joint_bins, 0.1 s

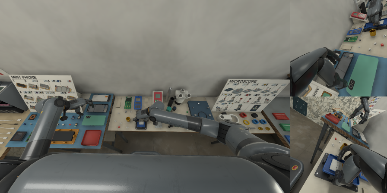R joints 29 34 -72 99 55 -40 -20, 386 37 27, -8 3 -100, 13 99 2, 19, tips 16 21 108, 26 70 109, 6 45 63, -14 43 56. L joints -18 36 14 111 62 -68 -41, 423 419 137, 1 0 -100, -83 56 -1, 66, tips 17 -5 124, 27 -88 125, 6 -88 125, -13 -41 67. Torso joints 774. Base. Camera 121 2 757, 56 1 -83, 2 -100 0

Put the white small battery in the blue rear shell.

128 128 128 128 128 128 128 63 128 127 128 128 129 128 128 128 128 128 128 128 128 128 128 128 128 128 128 177 128 128 128 128 128 128 128 128 128 128 128 128 128 128 128 128
